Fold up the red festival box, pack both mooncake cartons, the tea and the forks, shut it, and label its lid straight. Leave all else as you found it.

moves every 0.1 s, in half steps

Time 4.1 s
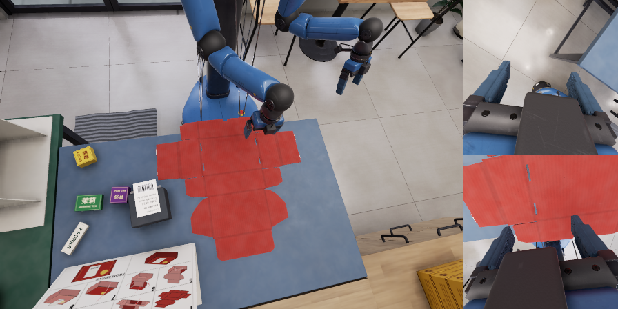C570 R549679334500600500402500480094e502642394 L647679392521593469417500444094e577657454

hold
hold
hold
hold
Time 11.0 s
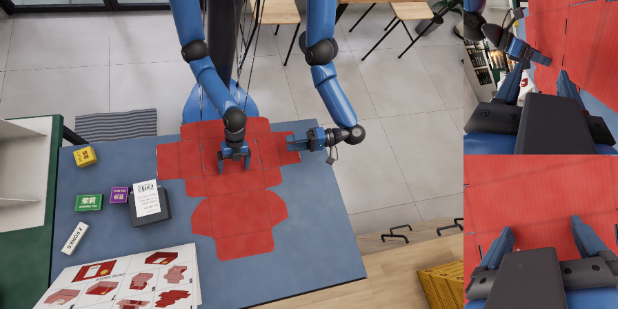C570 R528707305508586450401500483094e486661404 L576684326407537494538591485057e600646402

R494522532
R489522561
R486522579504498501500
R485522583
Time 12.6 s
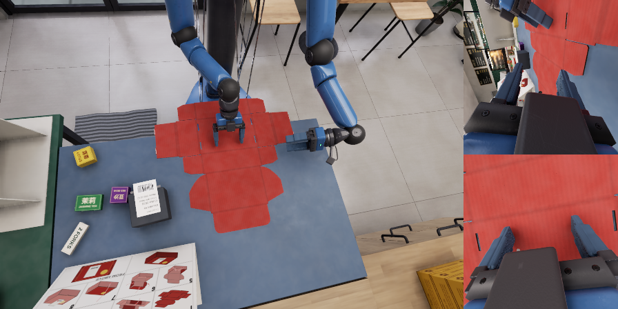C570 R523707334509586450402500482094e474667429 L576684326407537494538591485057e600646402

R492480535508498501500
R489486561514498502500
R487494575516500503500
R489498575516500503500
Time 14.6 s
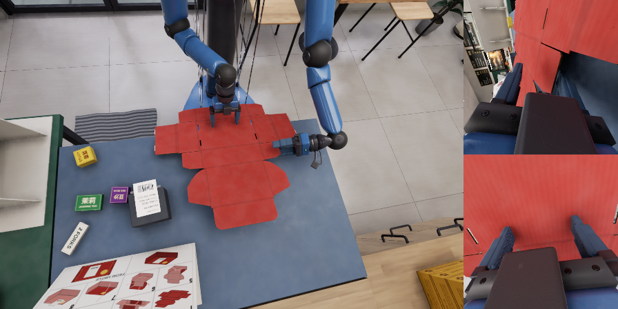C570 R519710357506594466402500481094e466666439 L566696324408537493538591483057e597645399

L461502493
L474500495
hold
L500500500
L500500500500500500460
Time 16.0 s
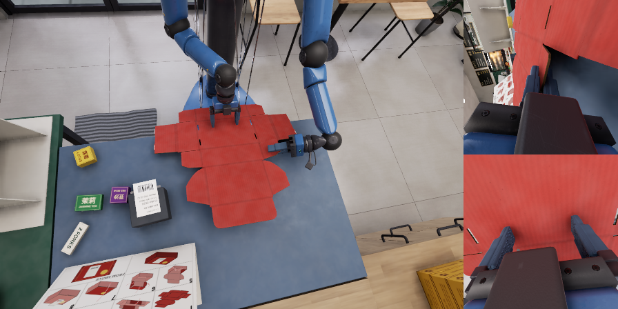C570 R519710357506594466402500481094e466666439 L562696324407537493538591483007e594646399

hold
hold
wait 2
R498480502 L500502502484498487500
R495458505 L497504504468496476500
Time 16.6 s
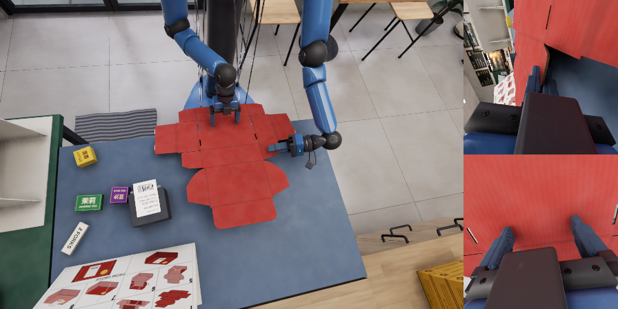C570 R519709357506594466402500481094e466666439 L562697324409540491541588479006e593648402

R495452507493484503500 L496506509456496482500
R495456505484464509496 L496510509450502493500
R495458505481454513500 L498514510447508501500
R495460507479450513488 L500512510444512504500
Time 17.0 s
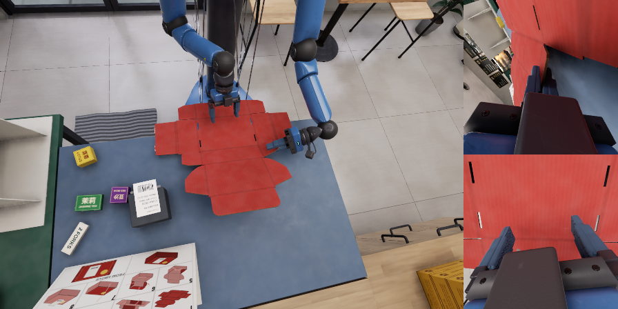C570 R518698358510591459409492460094e464666442 L561698326412541477547573450006e590656413

R491470515479450513500 L500506514443512502500
R488480524479452513481 L499498516443512500500
R486490532479452513500 L497496516443514500500
R486502534478450512500 L497496516445516498500
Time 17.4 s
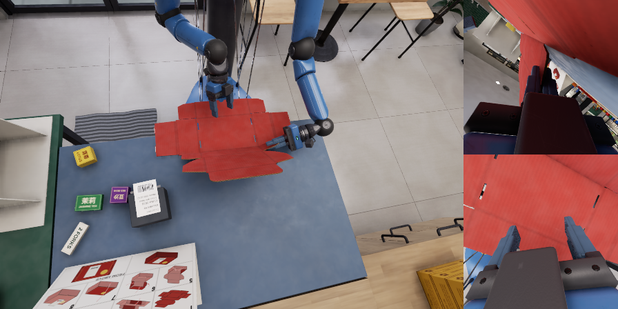C570 R515694363518585451431476432074e456663452 L561698329408528471539547421006e590658418

R488510532478450512500 L499498516446518496500
R488512532480452511500 L499500516446520494500
R490512533480452511500 L500502514446520492500
R490514535479450513497 L498502514447520491500
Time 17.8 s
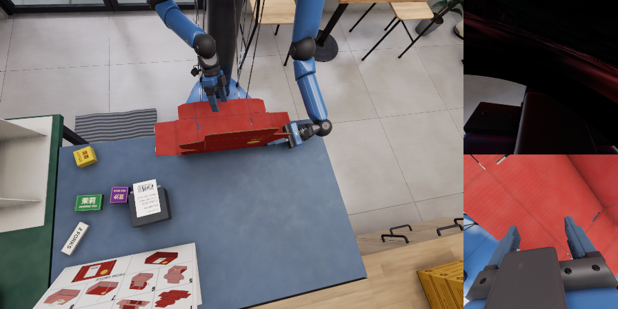C570 R513696370531579447463458417074e447657465 L561697332405519475527511404006e591658417

R487514536479450513500 L497502516447520489500
R487514536479450513500 L497504516448518487500
R489514537479450513500 L497506516448516485500
R490514535479452513500 L497508516450514483500
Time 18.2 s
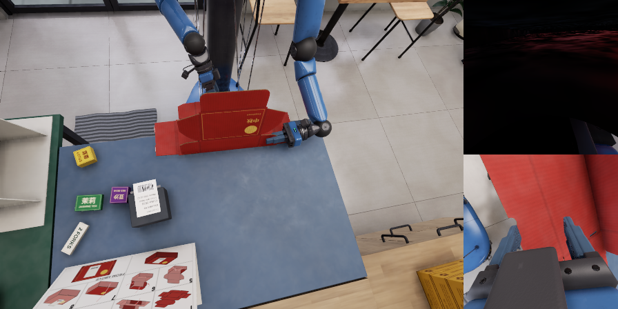C570 R510699378543574449500443418071e446651478 L560698336403518481514471405006e591657416

R494508523484468507500 L498508510466508488500
hold
hold
hold
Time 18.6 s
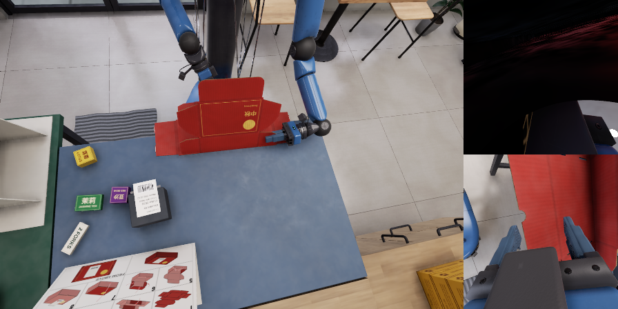C570 R509700381548572450513438423071e449648483 L560699337404519481509457410006e591658417

hold
R500520502496500499500
R502538502490500498500 L500500500
R504544501486500498500
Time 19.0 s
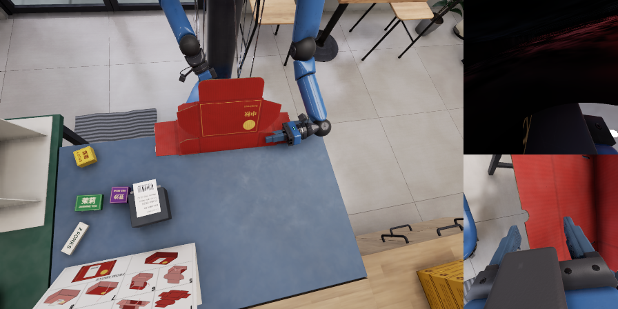C570 R509705382548570448513435425071e447648483 L560699337404519482509457410006e591658417

R504540499484502497500
R509526483482502497500
R514510466478500498500
R518502458476500498500
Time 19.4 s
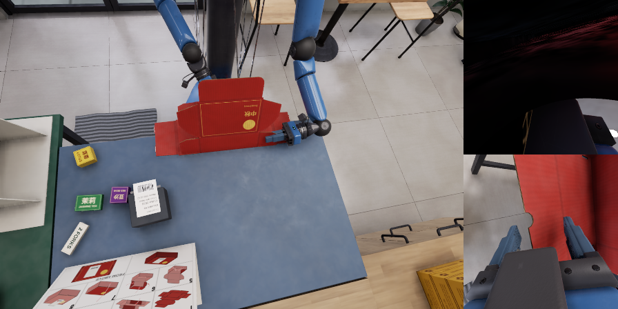C570 R512711378549561438511425434071e443649479 L560698337404519481509457410006e591658417

R517500462476500496460
R513494474484500497460
R507488485494500499460
R506484491
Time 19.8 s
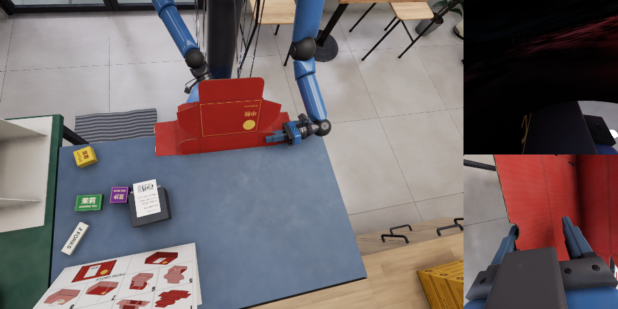C570 R514710372551553432509418444060e444652475 L560699337404519481509457410006e591658417

R506484491500500500460
R506484491500500500460
R506484491500500500468
hold
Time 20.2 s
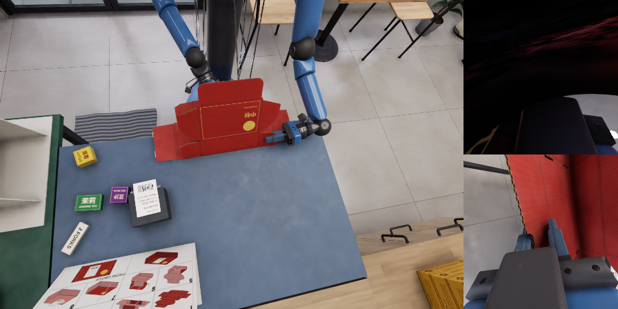C570 R516706370551552431509418444019e444652475 L560699337404520481509457410006e590658418

R502500500502500500500
hold
hold
L502502502487506496500
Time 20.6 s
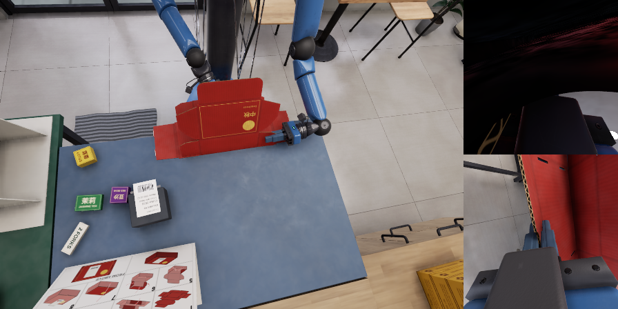C570 R516706370551552431510417445007e444652474 L560699337404520481509457410006e590658418

L503504507473510491500
L503504509467510490500
L503506509467510490500
L503504507470514487500
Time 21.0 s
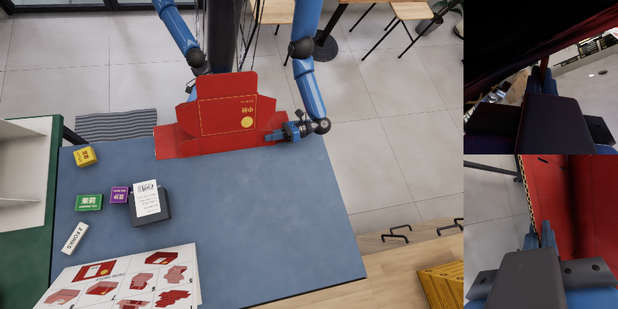C570 R516706370551552431510417445007e444652474 L559700339405524483499439421006e589659420

L501504506472516485500
L501504504473516483500
L501504504475516483500
L502502502484512489500
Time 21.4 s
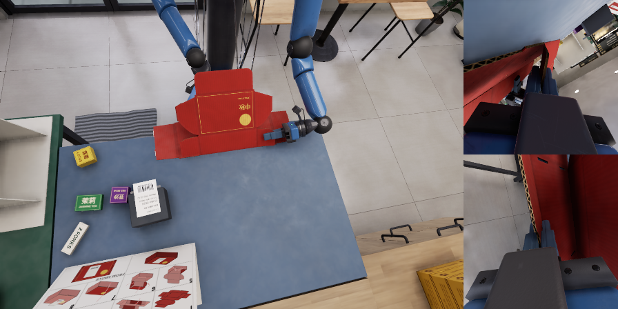C570 R516706370551552431510417445007e444652474 L559700340407533487483427434006e589659420

hold
hold
hold
hold
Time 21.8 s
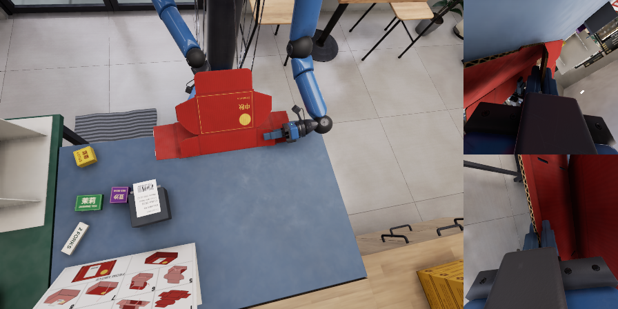C570 R516706370551552431510417445007e444652474 L559700340407535487481426436007e588659420

R498504502 L504498501496502499500
R498508502506502499500 L504490501500494510500
R498514500510502500500 L506480503502486521500
R499518496514500500500 L505468505506484523500
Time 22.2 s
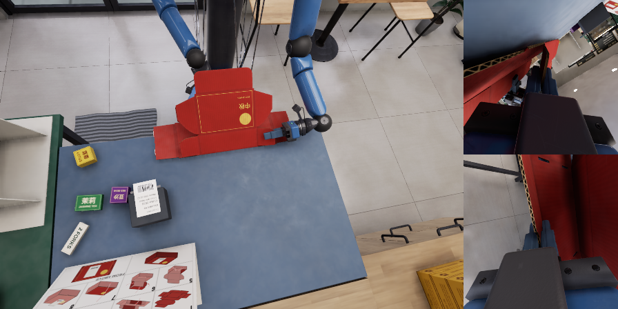C570 R516707369551553432510418443007e445653474 L559699340406528482490426434006e588661423

R497522493516500501500 L505460507510484522500
R497522491516502501500 L503458509511486520500
R498522489514502500500 L500460510511488516500
R498520487514502499500 L500462512513488517500
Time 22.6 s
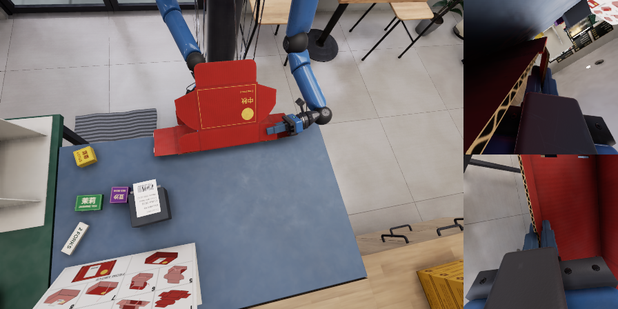C570 R516711368550560438513424437007e450655472 L559690342405517473508431428006e586663431

R500518488514500499500 L500464514510486514500
R502516486514500499500 L500468520498488510500
R502516486515500497500 L500476522487492504538
R502510490 L502486513488494500500
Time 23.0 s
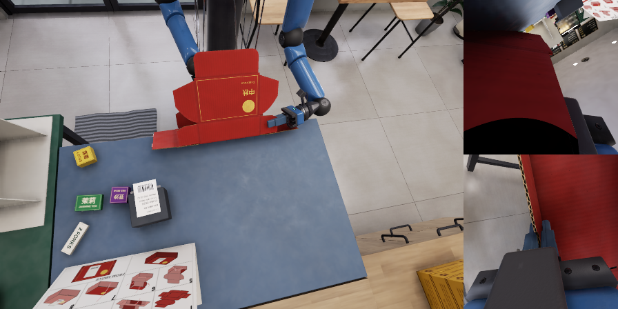C570 R516713365549566443515429431007e454658469 L558684347406510466518432429006e583665440

L504494501
L505498495498498500500
hold
hold
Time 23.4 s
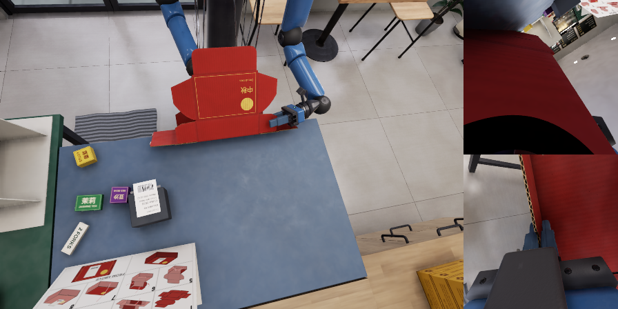C570 R516714365549566443514430430007e455658469 L559683347407509465519431431039e583665441

hold
hold
hold
hold
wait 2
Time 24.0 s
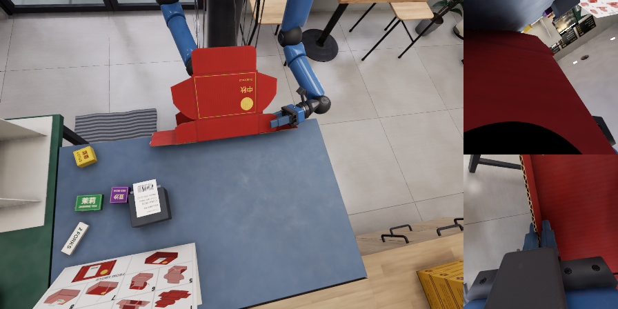C570 R516714365549566443514430430007e455658469 L559683347407509465519431431044e582666441

R502504500501500496500 L542494505500502500500
R502504500498500498500 L578484508500506500504
R504504501498498498500 L573464487500508500500
R504504499498498498500 L544450461500508500500
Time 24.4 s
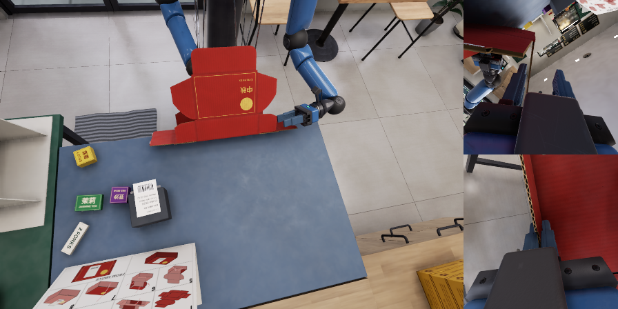C570 R516714365549564441513428432007e454657469 L572677346405509469516430430044e587664435

L490458455500508500500
L447476466500506500530
R500500500500500498500 L447508499
R500500500 L464532528498500500530
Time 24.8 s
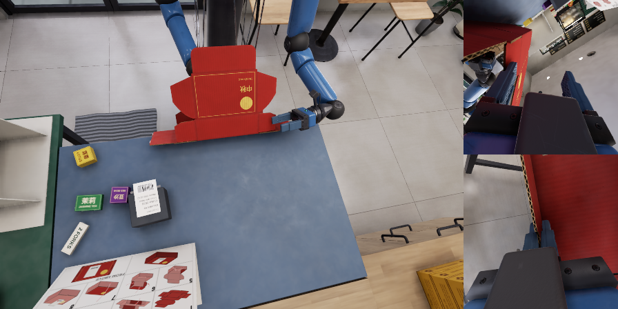C570 R516714365550564441513427432007e454657470 L563675342404509472514430430081e588663430

L458536533
L439530522
L431524512
L430518504502500502468
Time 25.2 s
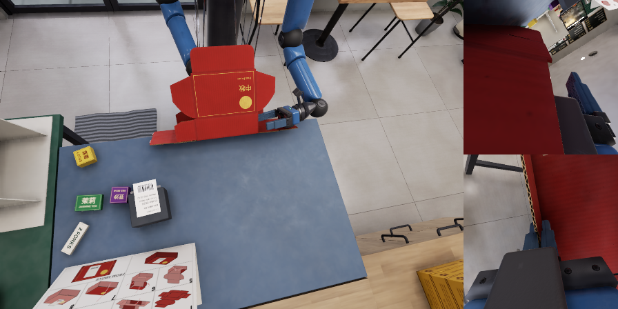C570 R516714365550563441512427432007e454657470 L550682347404509472514430430092e582665438

L430506492
L436496483500500500460
L462492483500500500460
L490492490500500500460
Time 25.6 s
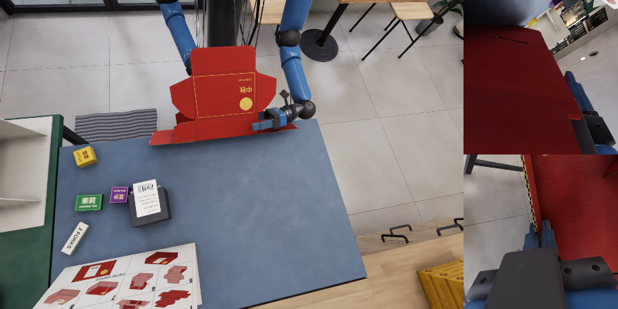C570 R516714365550563441512427432007e454657470 L540681344404509472514430430075e580665438

L501496494500500500460
L503498496500500500463
hold
L500500500500500500460
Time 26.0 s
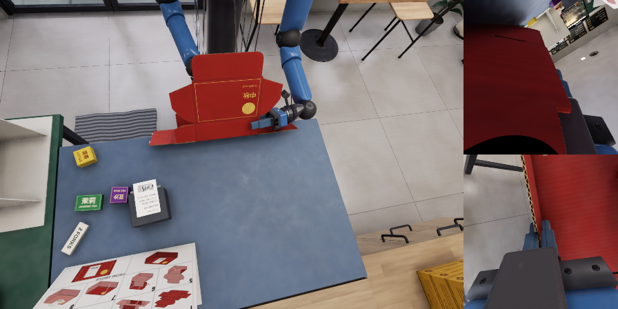C570 R516714365550563441512427432007e454657470 L540681343404509473514430430030e580665437

L500500500500500500470
hold
L501498496
hold
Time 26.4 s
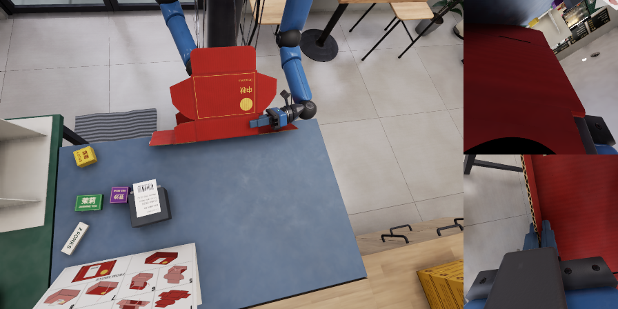C570 R516714364550563440512427433007e454657470 L540681344404510474512431429010e580665437

hold
L501496496498496502497
hold
L501498494497496504513
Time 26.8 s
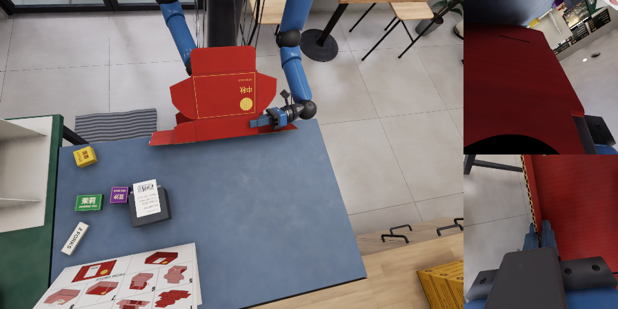C570 R516714364550562440512427433007e454657470 L540681344404511474512431429009e580665437

hold
hold
hold
hold
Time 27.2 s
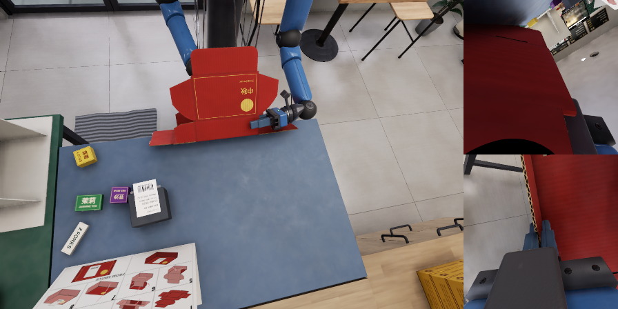C570 R516714365550563440512427433007e454657470 L540681343404509473513430429022e580665437

hold
L504500503500500500536
L524508512500500500500
L546516525
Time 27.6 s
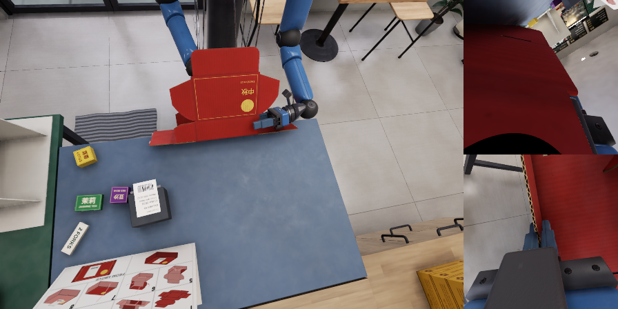C570 R516714365550563441512427433007e454657470 L542681345404509473513430430051e581665438

L558520531
L559520533500498500463
L560522539501496496500
L561526545502492490460
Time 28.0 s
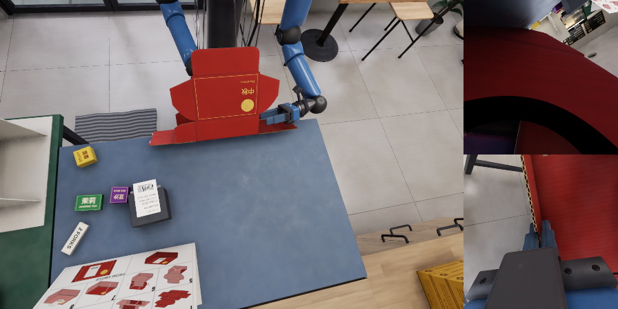C570 R516714365550563441512427433007e454657470 L557687354405511470514430430058e581666443

L552538550502488486500
L543550552503486484500
L537556553503484482460
L533558553503484482467
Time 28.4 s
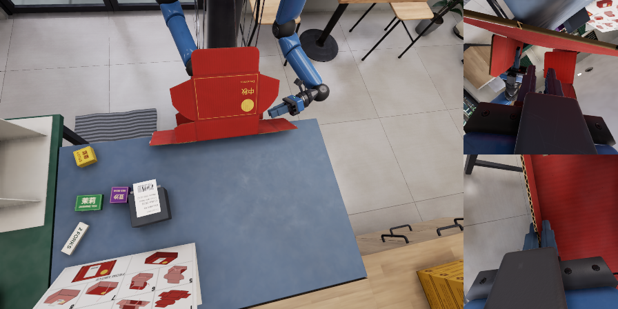C570 R516714365550563441512427433007e454657470 L566697365411523460514430430011e577667453

L533560553502486486500
L529558554502488488500
L509558554
L487556550
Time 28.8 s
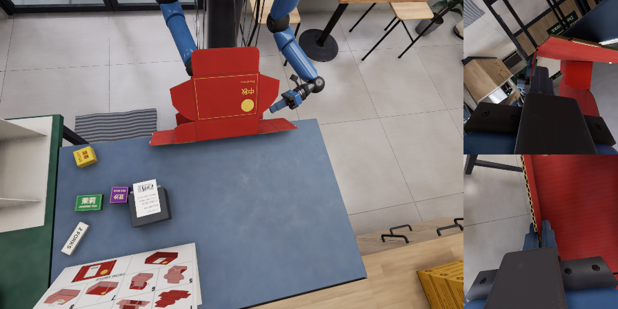C570 R516714365550563441512427433007e454657470 L570710378416529454514430430000e571666461

L468550543
L456540531
L445516500
L444490472
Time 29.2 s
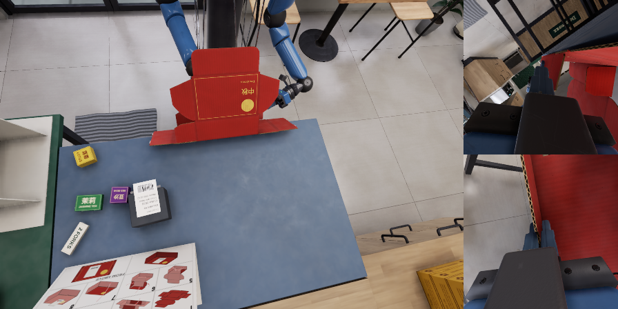C570 R516714365550563441512427433007e454657470 L560716381416529454514430430000e568665467

L469470458
L496458453
L500458445
L484464442
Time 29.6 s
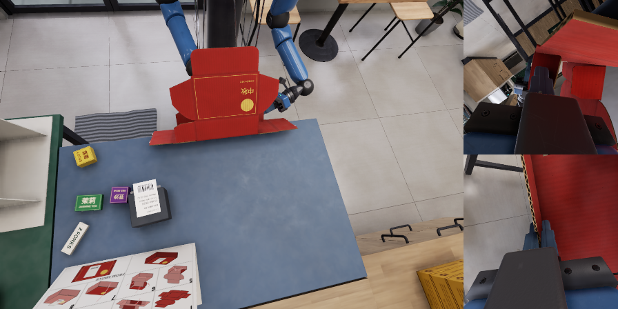C570 R516714365550563441512427432007e454657470 L557708370416529455513430430000e571666465

L469474446
L458478450
L451478457
L447480464
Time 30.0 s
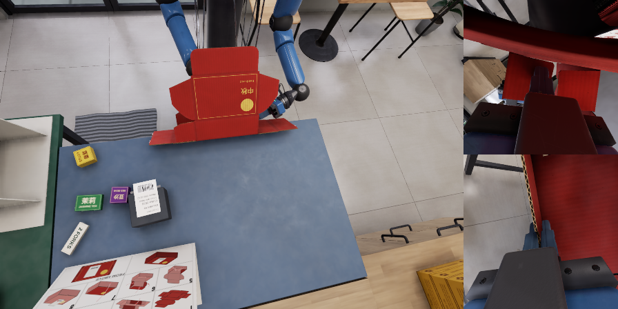C570 R516714365550563441512427432007e454657470 L547703360416529455513430430000e575666461

L444494484
L441512502
L446528519
L456534529
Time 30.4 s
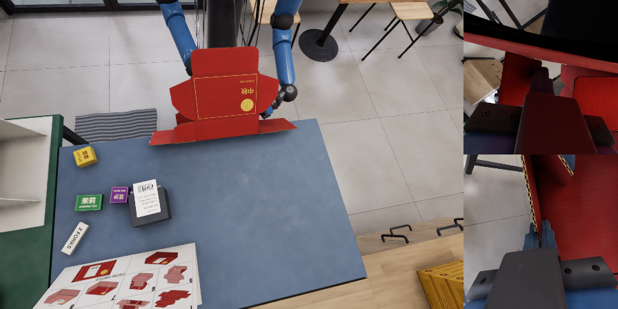C570 R516714365550563441512427432007e454657470 L535707361416529454514430430000e576666463

L476524522
hold
L500502502
hold
hold
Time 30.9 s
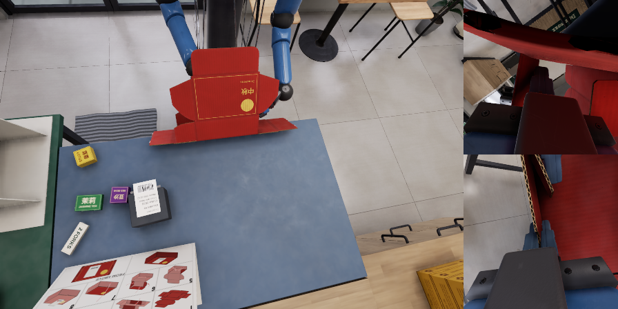C570 R516714365550563441512427432007e454657470 L533709363416529454514430430000e576666465

L540500505495504493500
L578500508488510486500
L588498508478516476500
L581492504471520468500
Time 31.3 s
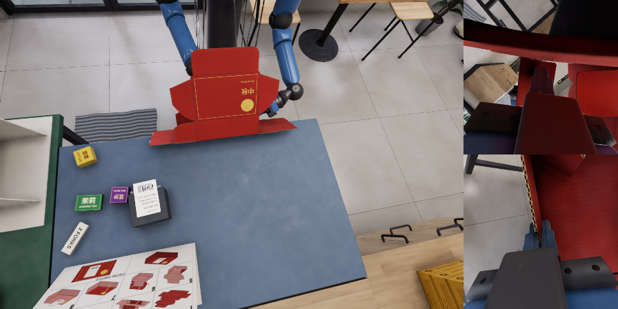C570 R516714365550563441512427432007e454657470 L546709365416534457502423436000e574666464

L577482502468522464500
L576474497466522463500
L574470497466524463500
L572468495468524464500
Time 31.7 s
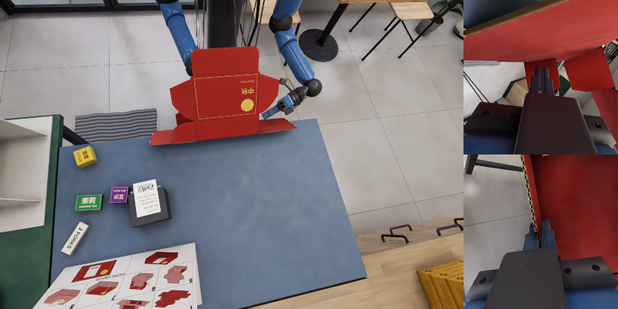C570 R516714365550563441512427432007e454657470 L560704365419544460475414456000e574667459

L572468493468522464500
L572468493466522463500
L572466493466524461500
L572466495468524462500
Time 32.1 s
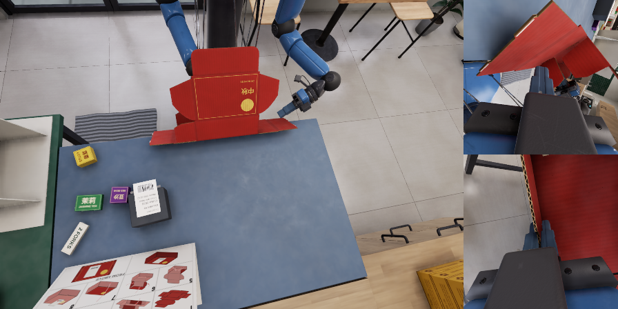C570 R516714365550563441512427432007e454657470 L578696364428557461442419488000e577667454

L574468493468522464500
L573472487468522464500
L562490470468522464500
L549512454469522466500
